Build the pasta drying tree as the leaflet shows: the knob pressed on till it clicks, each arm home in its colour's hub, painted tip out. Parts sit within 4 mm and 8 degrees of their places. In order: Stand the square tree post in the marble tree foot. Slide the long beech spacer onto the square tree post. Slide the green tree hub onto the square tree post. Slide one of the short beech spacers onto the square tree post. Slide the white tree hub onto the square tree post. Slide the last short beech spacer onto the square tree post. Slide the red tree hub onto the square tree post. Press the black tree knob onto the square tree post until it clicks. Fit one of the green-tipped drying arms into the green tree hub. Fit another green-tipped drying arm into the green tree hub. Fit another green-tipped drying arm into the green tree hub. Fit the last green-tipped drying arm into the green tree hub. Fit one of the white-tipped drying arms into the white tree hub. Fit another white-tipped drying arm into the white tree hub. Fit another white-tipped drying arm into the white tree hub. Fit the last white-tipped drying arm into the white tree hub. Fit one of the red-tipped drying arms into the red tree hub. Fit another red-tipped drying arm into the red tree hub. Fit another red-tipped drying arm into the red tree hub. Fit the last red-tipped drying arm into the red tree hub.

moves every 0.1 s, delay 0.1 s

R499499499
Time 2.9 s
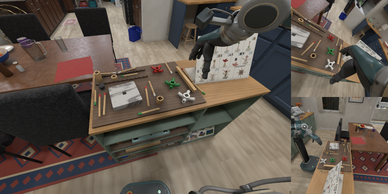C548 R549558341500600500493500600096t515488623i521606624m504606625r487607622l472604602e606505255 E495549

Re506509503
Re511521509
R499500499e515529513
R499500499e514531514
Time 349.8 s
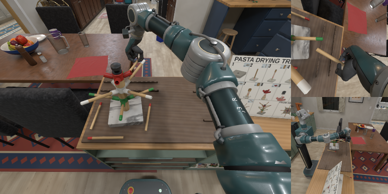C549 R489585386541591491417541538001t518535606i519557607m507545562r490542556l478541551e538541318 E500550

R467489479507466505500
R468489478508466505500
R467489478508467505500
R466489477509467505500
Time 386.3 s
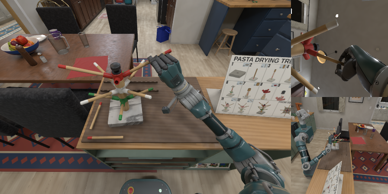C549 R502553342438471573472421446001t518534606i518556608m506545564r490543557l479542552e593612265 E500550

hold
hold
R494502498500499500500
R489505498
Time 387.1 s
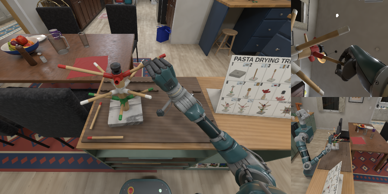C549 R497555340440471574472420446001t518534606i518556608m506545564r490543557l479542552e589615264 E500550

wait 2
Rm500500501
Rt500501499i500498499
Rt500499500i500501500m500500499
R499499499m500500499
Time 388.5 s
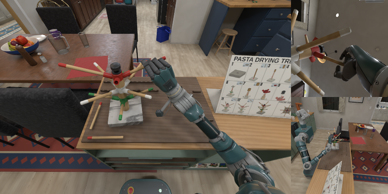C549 R497555340440471574472421446013t517527607i517565608m507543570r490541561l479540555e588616264 E500550

R519503479r500500502
R534493474r500500502l501500502
R545476477
R549462485m500500501
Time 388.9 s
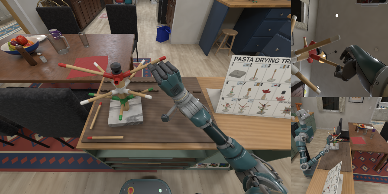C549 R505555334440471574472420446012t518528606i517566608m507543574r490541564l478539559e595614256 E500550

R546458491500500499500r500499501
R532466495
R514482497
hold
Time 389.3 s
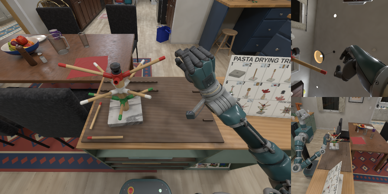C549 R523541330439472574471421447012t518528606i517566608m507543574r490541566l479539559e608601249 E500550

hold
hold
B500501500
B498505500
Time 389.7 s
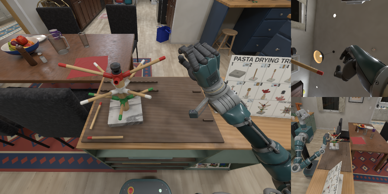C549 R523540330440472575471420447012t518528606i517566608m507543574r490540566l479539559e608601249 E500550

B495513500
B492522500
B489531500
B486539500
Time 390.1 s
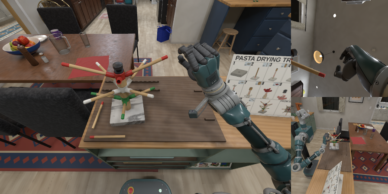C549 R523540330440471575472420447012t518528606i517566608m507543574r490540566l479539559e607601249 E500550

B483547500
B481553500
B479558500
B477563500
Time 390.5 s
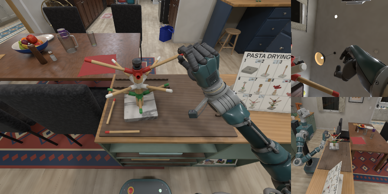C549 R523540330440471575471420447012t518528606i517566608m507543574r490540566l479539559e607601249 E500550

B476567500
B475570500
B474571500
B474571500
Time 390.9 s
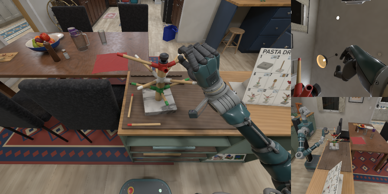C549 R523540330440471575471421447012t518528606i517566608m507543574r490540566l479539559e608601249 E500550

B474570500
B475568500
B476565500
B478561500
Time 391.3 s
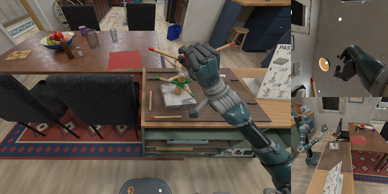C549 R524540330440472575471420447012t518528606i517566608m507543574r490540566l479539559e608601249 E500550

B480556500
B482550500
B485542500
B488534500
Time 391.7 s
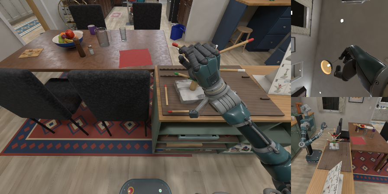C549 R524540330440472575471420447012t518528606i517566608m507543574r490540566l479539559e609601249 E500550

B491526500
B493518500
B496509500
hold
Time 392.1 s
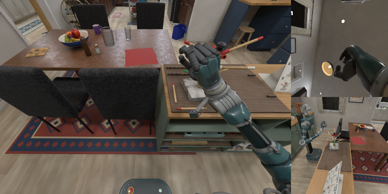C549 R524540330440472575471420447012t518528606i517566608m507543574r490540566l479539559e609601249 E500550

hold
hold
hold
hold
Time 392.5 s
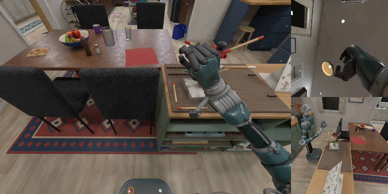C549 R524540330440472575471420447012t518528606i517566608m507543574r490540566l479539559e608601249 E500550

hold
hold
R514518504
R529538509
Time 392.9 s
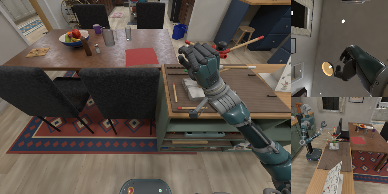C549 R523540330440471575471420447012t518528606i517566608m507543574r490540566l479539559e608601249 E500550

R537554511
R535557508
R532559507499501500500
R529556506496504499500
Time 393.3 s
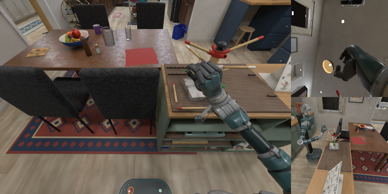C549 R536558334440471575471420447012t518528606i517566608m507543574r490540566l479539559e610600241 E500550

R523547504488511496500
R517536502479518494500
R511527500474523492500
R509524501473524492500
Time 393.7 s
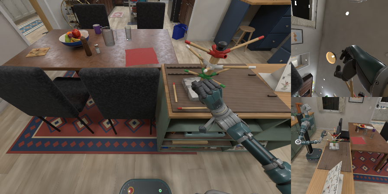C549 R547578336450486586462415464012t518528606i517566608m507543574r490540566l479539559e611598230 E500550

R508521502473524492500
R508520503473524492500
R507519502473524492500
R507520502474524492500
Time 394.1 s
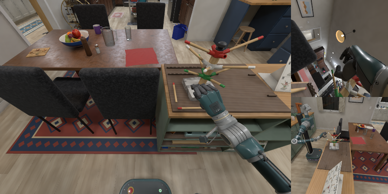C549 R552589338481525595449415512012t518528606i517566608m507543574r490540566l479539559e607600215 E500550

R507520503474524492500
R507521505473524492500
R508521506472525492500
R508522506472525492500
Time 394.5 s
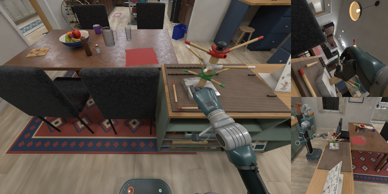C549 R557598339514557581452433556012t518528606i517566608m507543574r490540566l479539559e586621216 E500550

R509524506472525492500
R509526507472525493500
R510528507472524493500
R510530507473523493500
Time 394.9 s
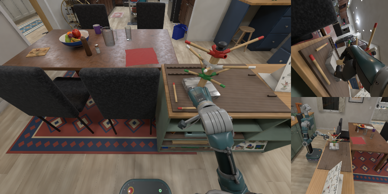C549 R561608340543579544472465589012t518528606i517566608m507543574r490540566l479539559e575630240 E500550

R510531506477519494500
R509530505483515495500
R506520503490508497500
hold
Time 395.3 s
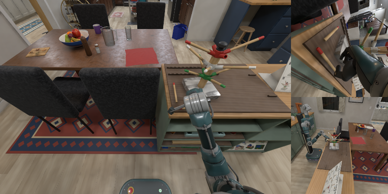C549 R566620341556583505496496600012t518528606i517566608m507543574r490540566l479539559e569630256 E500550

hold
R499500498
R499500499
hold
